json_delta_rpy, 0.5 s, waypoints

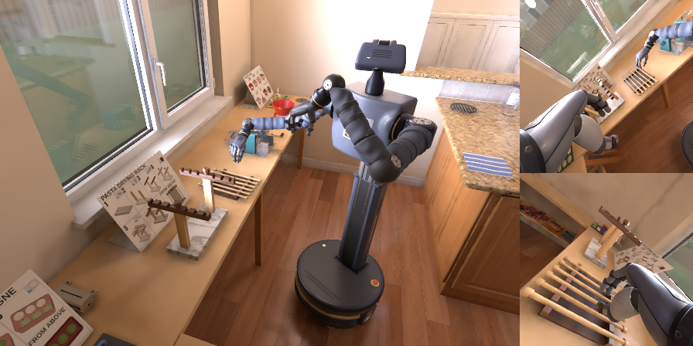R 315 -586 130, 31 15 -94, 85 39 35, 21, tips 15 29 125, 24 65 125, 6 65 125, -10 40 66, -21 39 59. L 393 -71 533, 0 0 -100, -36 93 0, 45, tips 15 -17 124, 24 -77 125, 6 -77 125, -10 -40 66, -21 -39 59. Base. Camera 1200 636 1059, -54 -63 -56, -76 65 0

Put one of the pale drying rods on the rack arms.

{"right": {"position": {"x": -9.8, "y": -21.0, "z": -57.0}, "rotation": {"roll": -0.3, "pitch": 0.2, "yaw": 0.0}, "thumb": {"thumb_x": 0.2, "thumb_y": -0.3, "thumb_z": 0.0}, "index": {"index_x": 0.0, "index_y": 0.5, "index_z": 0.7}, "middle": {"middle_x": 0.0, "middle_y": 0.2, "middle_z": 0.1}, "ring": {"ring_x": -0.1, "ring_y": -0.2, "ring_z": -0.8}, "little": {"little_x": 0.2, "little_y": 0.0, "little_z": 0.1}}, "left": {"position": {"x": 0.4, "y": 0.0, "z": -0.1}, "thumb": {"thumb_x": 0.2, "thumb_y": 0.6, "thumb_z": 0.0}, "index": {"index_x": 0.0, "index_y": -0.7, "index_z": 0.8}, "middle": {"middle_x": 0.0, "middle_y": -0.1, "middle_z": 0.0}, "ring": {"ring_x": 0.0, "ring_y": 0.0, "ring_z": 0.2}, "little": {"little_x": 0.3, "little_y": 0.0, "little_z": 0.0}}}
